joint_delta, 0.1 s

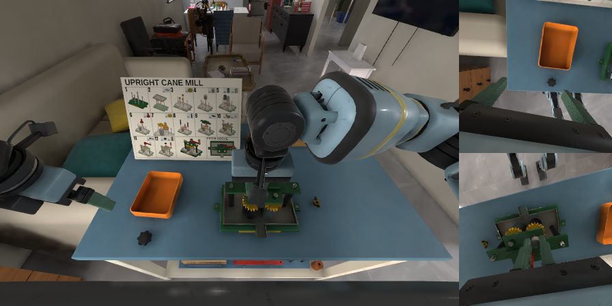R joints 115 25 -84 120 93 -95 -85, 377 -60 162, 0 1 -100, 1 100 1, 17. L joints 117 80 -80 143 93 -92 53, 342 311 185, 16 -2 -99, -18 -98 -1, 110. Torso joints 423. Base. Head 0 48. Camera 184 0 510, 67 0 -74, 0 -100 0

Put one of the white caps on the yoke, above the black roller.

R496501497501495502500483 B500500500
